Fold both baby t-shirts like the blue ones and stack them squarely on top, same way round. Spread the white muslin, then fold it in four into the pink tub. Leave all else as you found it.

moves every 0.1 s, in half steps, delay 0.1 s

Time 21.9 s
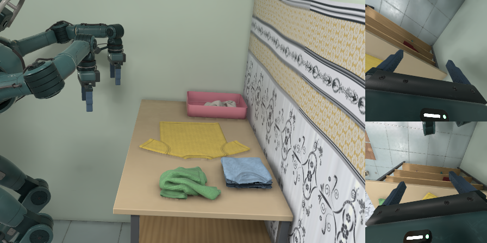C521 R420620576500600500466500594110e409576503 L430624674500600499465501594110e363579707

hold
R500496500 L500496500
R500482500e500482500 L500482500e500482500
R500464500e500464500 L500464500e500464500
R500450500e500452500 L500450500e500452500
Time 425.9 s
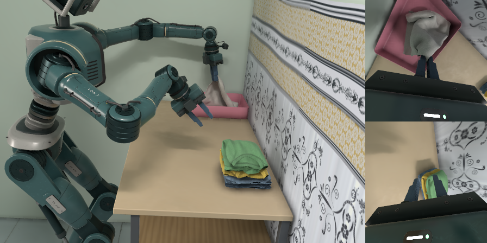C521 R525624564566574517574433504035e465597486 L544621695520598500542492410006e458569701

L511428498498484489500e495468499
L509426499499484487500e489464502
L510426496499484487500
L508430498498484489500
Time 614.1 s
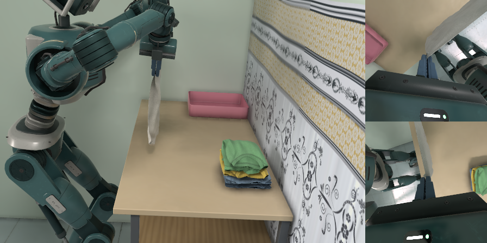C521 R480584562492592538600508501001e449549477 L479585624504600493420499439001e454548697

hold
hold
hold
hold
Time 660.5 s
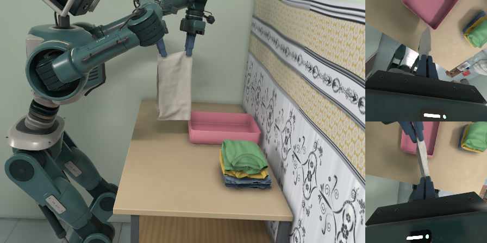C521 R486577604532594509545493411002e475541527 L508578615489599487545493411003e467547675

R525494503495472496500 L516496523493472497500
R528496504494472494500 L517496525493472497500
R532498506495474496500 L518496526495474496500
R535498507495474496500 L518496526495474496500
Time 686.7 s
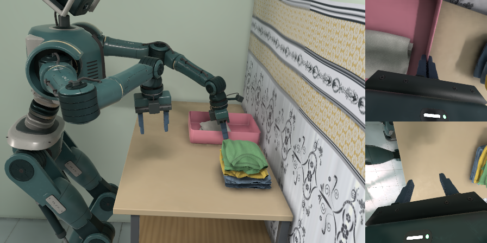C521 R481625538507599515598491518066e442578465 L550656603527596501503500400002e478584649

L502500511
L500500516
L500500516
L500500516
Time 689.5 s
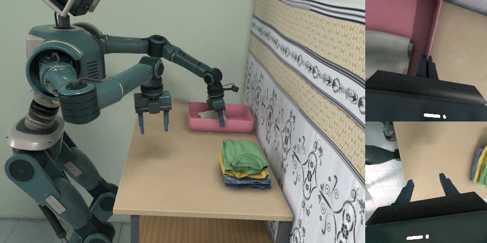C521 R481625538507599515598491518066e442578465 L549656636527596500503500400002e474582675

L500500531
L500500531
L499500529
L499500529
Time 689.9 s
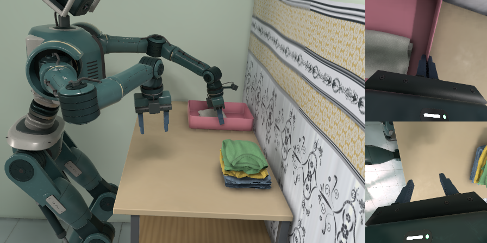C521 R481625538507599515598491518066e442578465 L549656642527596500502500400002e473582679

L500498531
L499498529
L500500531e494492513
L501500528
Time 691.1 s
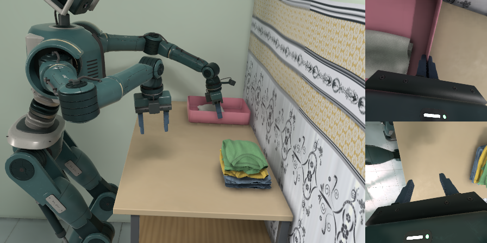C521 R481625538507599515598491518066e442577465 L549656660527596501503500400002e468582688

L501498525
L501498525
L498498524
L498498524
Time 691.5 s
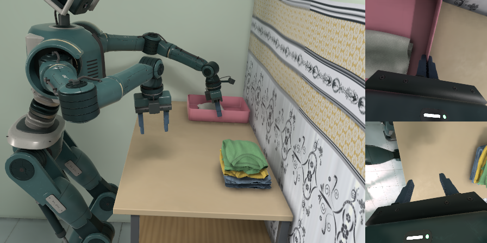C521 R481625538507599515598491518066e442577465 L549655665527596500503500400002e467582690

L499500522
L499500522
L499500522
L499498522
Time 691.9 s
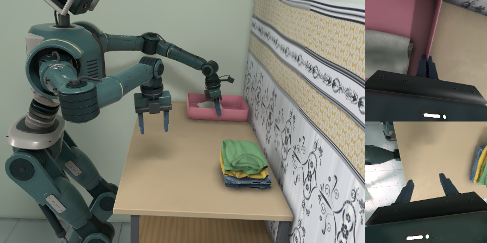C521 R481625538507599515598491518066e442577465 L549655670527596500503500400002e465583692

L500498519
L500498519
L502500518
L500500516
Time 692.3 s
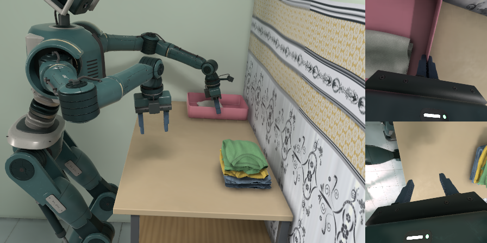C521 R481625538507599515598491518066e442577465 L549655674527596500502500400002e464583694

L499500514
L499498514
L499498514
hold
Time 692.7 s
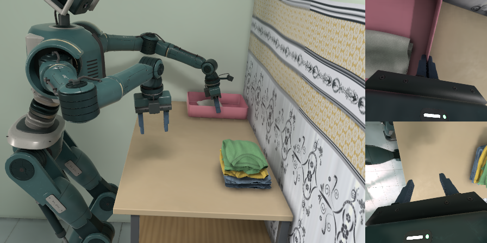C521 R481625538507599514598491518066e442577465 L549655677527596500503500400002e464583695

hold
hold
L500500500500500500512
hold
hold
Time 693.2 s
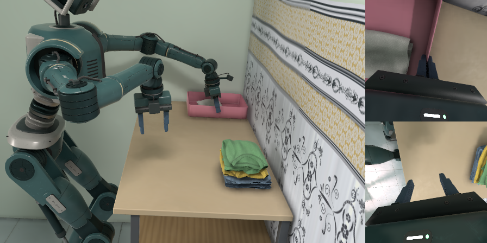C521 R481625538507599515598491518066e442577465 L549655677527596500503500400003e463583695

L500500500
L500500500502500499515
hold
hold
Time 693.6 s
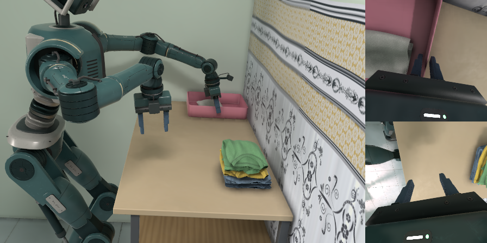C521 R481625538507599515598491518066e442577465 L549655677527596501503500400023e463583695

hold
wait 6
L500484500
L500468500
L500460500
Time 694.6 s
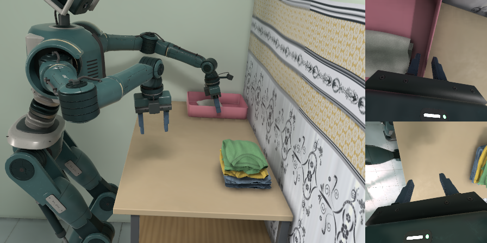C521 R481625538507599514598491518066e442577465 L549653677528596501503500400029e463583695

L497462499
L497464499
L497464499
L498466501
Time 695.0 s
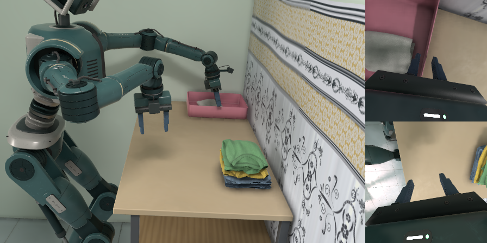C521 R481625538507599515598491518066e442577465 L548646677528596501503500400029e462579697

L497468502
L496472500
L495472499500500500505
L492474495499498503500
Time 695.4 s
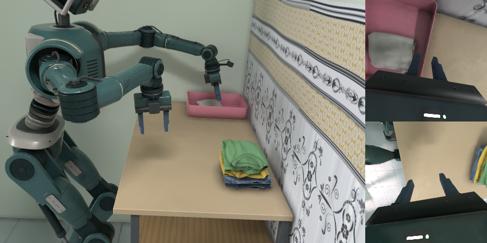C521 R481625538507599515598491518066e442577465 L548639677528596501503500400031e461576698

L493474493499496503500
L488476484499496503500e500482500
L484476477501496502505e497480502
L479476473501494502500e495478503
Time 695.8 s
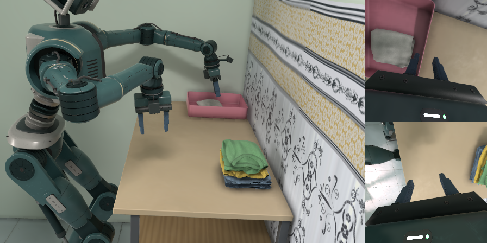C521 R481625538507599515598491518066e442577465 L545634675526597501505500400039e461574699

L476476468499494503500
L475476464499496503500
L473480460499496503505
L472480458501496502500
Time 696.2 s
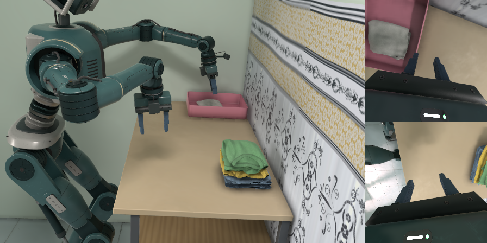C521 R481625538507599514598491518066e442577465 L541629668525597502509500400044e460570699

L469482458499494503500
L469484458499494503500
L470488459499496503505
L471490464499496503500
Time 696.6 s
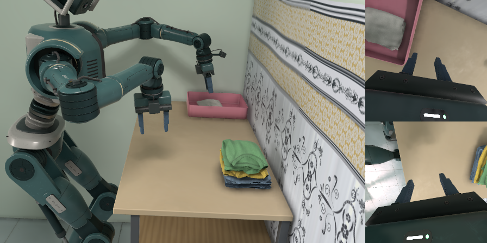C521 R481625538507599514598491518066e442577465 L535625659523597503513500401049e459567699

L472494466499496503500
L472496470501494502500
L473498472500494500503
L473498472500494500500
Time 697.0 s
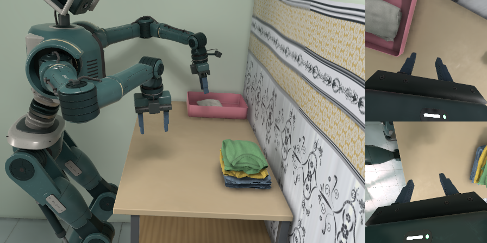C521 R481625538507599515598491518066e442577465 L529624652522597504516500401052e460566699

L474498473498494501500
L474498473e499488498
L473498475501496502503
L472498473501494502500
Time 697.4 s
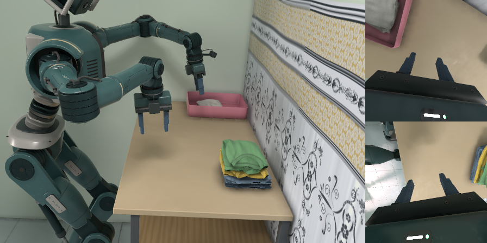C521 R481625538507599515598491518066e442577465 L523623647522598504520500402055e459565698

L472500473500494500500
L472500477498494501500
L472498477498494501503
L471498476500494500500
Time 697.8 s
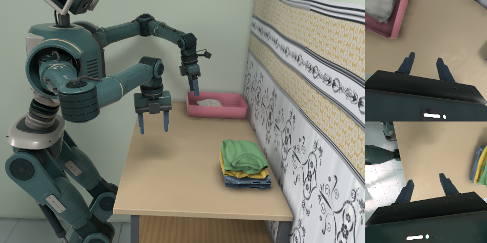C521 R481625538507599514598491518066e442577465 L517623641521598505524500403058e460563698

L471498476500494500500
L471500476501494502500
L472500477501494502503
L470500478500494500500
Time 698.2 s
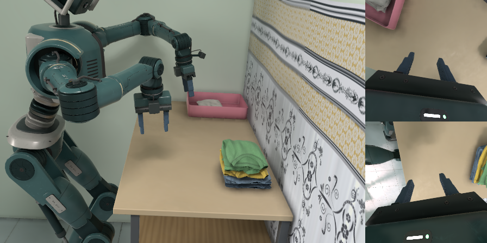C521 R481625538507599514598491518066e442577465 L511623635520598507529500404061e461562696

L470500478498494501500
L469500479
L469500479501496502503
L469500479500494500500e504488491
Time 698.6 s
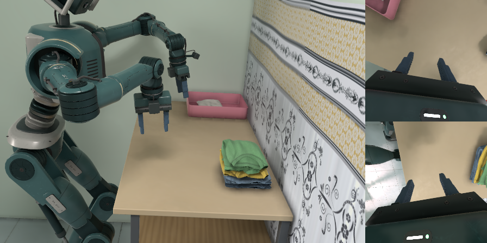C521 R481625538507599515598491518066e442577465 L505623632520598507532500405064e461562695

L471500480500494500500
L484500489
L493500497
L500500500
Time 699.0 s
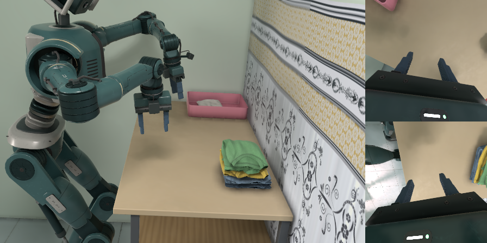C521 R481625538507599515598491518066e442577465 L500623628519598508535500406064e462560694

hold
hold
hold
hold
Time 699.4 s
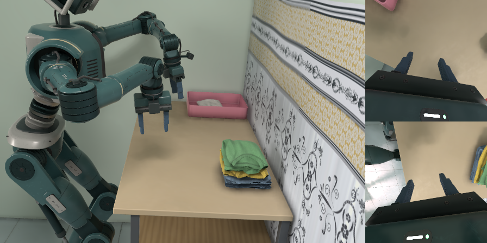C521 R481625538507599515598491518066e442577465 L500623628519598507535500406064e462560694

hold
hold
hold
hold
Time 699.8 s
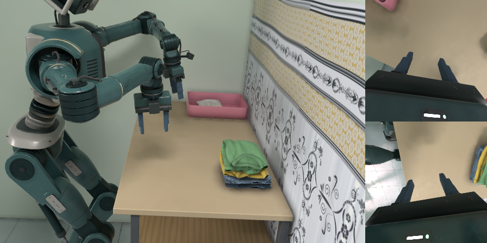C521 R481625538507599515598491518066e442577465 L500623628519598507535500406064e462560694

done
